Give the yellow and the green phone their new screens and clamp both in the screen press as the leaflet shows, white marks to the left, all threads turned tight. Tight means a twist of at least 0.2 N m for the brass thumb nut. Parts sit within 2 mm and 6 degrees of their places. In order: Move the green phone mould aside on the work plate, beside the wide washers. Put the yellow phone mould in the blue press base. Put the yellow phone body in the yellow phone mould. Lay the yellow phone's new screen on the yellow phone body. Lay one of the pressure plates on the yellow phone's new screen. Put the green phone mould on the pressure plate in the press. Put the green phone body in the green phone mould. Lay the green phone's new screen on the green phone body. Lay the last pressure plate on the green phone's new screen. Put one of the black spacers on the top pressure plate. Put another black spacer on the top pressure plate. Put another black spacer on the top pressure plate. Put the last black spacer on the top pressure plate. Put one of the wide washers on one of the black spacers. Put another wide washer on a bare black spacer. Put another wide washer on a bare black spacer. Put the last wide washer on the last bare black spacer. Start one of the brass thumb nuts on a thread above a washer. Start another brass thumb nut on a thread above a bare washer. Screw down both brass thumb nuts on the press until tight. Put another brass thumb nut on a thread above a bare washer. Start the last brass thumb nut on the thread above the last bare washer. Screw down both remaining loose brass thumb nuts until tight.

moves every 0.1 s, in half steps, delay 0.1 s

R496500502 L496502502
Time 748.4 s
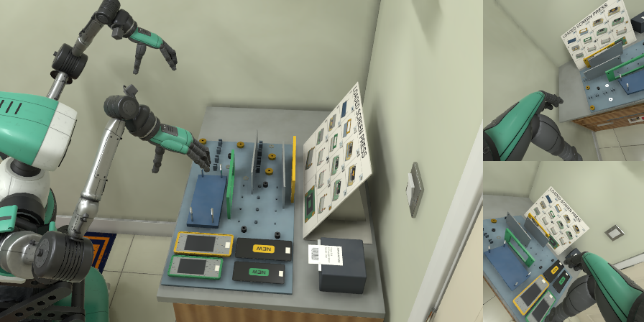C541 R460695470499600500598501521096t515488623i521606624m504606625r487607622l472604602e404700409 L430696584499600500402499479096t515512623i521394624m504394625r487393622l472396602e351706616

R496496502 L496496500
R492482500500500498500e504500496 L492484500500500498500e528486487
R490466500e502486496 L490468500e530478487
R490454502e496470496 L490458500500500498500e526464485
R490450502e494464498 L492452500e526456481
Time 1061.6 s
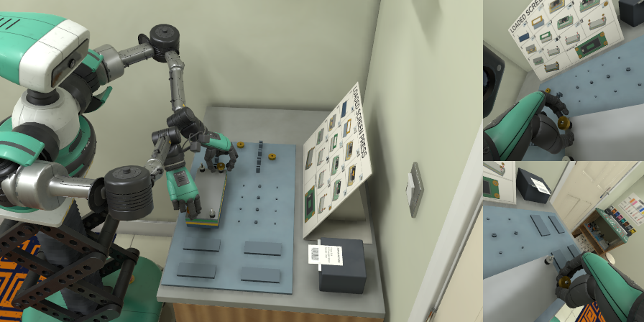C541 R460755489499600501543502410009t515535624i523557625m507560625r489543556l478542551e435680432 L479754533498600500404498473033t515477624i524429626m506429625r491460566l479461560e432686608

R500496496500502502500t502506498i500498499m500497499 Lt500495500i500506500m500505500
Rt500499500i500501500m500501500e500492504 Li500506500m500505500
Rt500499500i499502500m500502500 Lt500496500i500506500m500505500
Rt500499500i499502500m500502500e500492506 Lt500496500i500506500m500505500
Ri500502500m500503500 Lt500496500i500506500m500505500
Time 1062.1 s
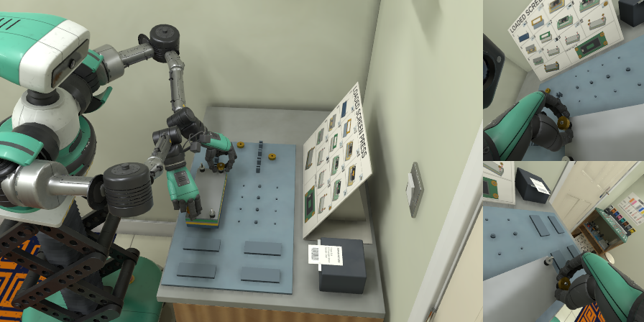C541 R460754489499600501542502409015t514531625i523559625m506561625r489543556l478542551e435677433 L479754532498600500404498473021t515472624i524437626m506435625r491460566l479461560e432686608

Rt501497499i500506500m500505500r500499501l500499501e500494506 Lt500496500i500506500m500505500
Rt501492499i500511500m500510500r500499502l501498504 L498502500500504500500t500501500i500507500m500505500
R498500500500500500500t501491499i500510500m500507500r500498506l500499503 L498500500500532500500i500501499m500506500
Rr500499504l501498505 L496500500500562500500t500493498i499504498m500502498e467496537
Rt500499500r501497504l500500503 L494500502498578500500t501484496i498506497m500504497r500500498l500500498
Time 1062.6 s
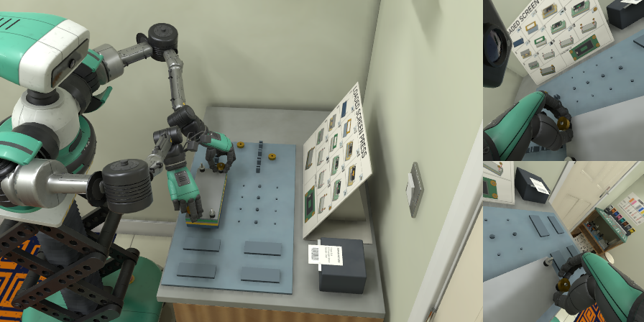C541 R461754489499600501542502409033t515522624i523570625m506571625r490541560l478541554e435675434 L480754532498600500401498488015t515472625i524442626m506442626r491460566l479461560e430686610

Rr501498504l500500503 L494500500498582500500t502477493i498510497m499507496r500500497l500500497
Rl501500502 L496498502498582500500t501479493i498511496m499509496l501500497
Rr500501503l501499503 L498496502498582498500t499482494i498512496m499510496r500500497l501500497e475490521
L500496502498580498500t497484494m500510495r500500497
L500494500498578500500t495484494l500500497
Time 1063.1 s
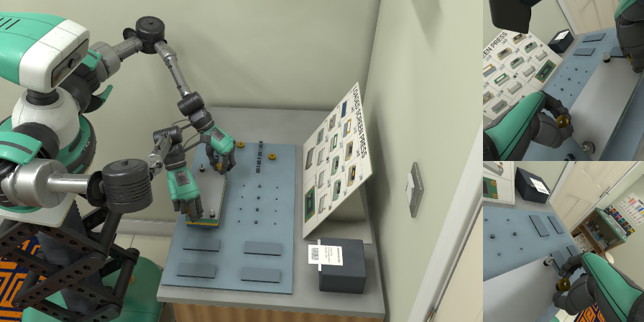C541 R461754489499600501542502409034t515522624i523571625m506571625r490540565l479539559e435675434 L479755533498600501423498564007t520466624i524444625m505443625r491460562l480461556e418684621

L498494500496576500500m500508496r499500497
Rr500500501 L498494500496576500500
L496494498498578500500t494483494i497511496m500506497r500499497l500499498
L496494498498580500500
L496494498498582500500t493483493i497512495r500499498
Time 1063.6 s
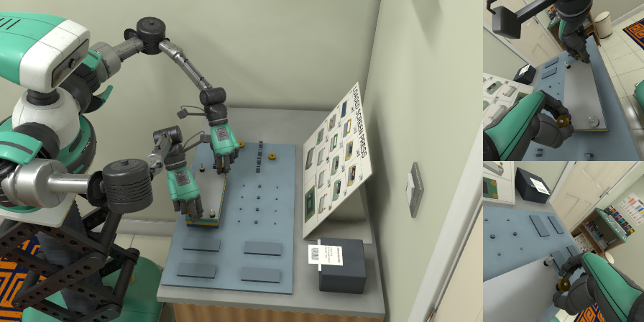C541 R461754489499600501542502409034t515522624i523571625m506571625r490540566l479539560e435675434 L479754533498600500475499597007t520466624i524443626m505444624r490460558l479461553e419685620

L496494498498582500500e561514446
L496494498500582500500t491483493r499499499l500499499
L496494498500584502500
R494500498 L494494498500584502500
L494494500500582500500m501504497r500498499l500499499e560508420
